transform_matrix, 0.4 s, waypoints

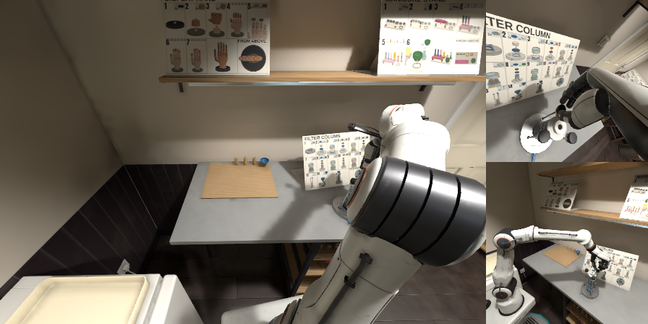R 491 -479 1126, -1 -1 -100, 61 -79 0, 15, tips 22 48 176, 34 84 178, 9 85 177, -14 57 94, -30 56 84. Base. Camera 28 140 1553, 81 -14 -57, -17 -99 0
matrix: 0.790 0.613 -0.013 0.491 0.613 -0.790 -0.013 -0.479 -0.018 0.002 -1.000 1.126; gripper: 0.015; thumb: 0.022 0.048 0.176; index: 0.034 0.084 0.178; middle: 0.009 0.085 0.177; ring: -0.014 0.057 0.094; little: -0.030 0.056 0.084
base: 0.000 0.000 0.000

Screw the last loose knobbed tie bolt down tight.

matrix: 0.439 0.899 0.007 0.491 0.899 -0.439 -0.007 -0.480 -0.004 0.009 -1.000 1.128; gripper: 0.014; thumb: 0.021 0.048 0.176; index: 0.033 0.084 0.178; middle: 0.009 0.084 0.177; little: -0.031 0.056 0.084
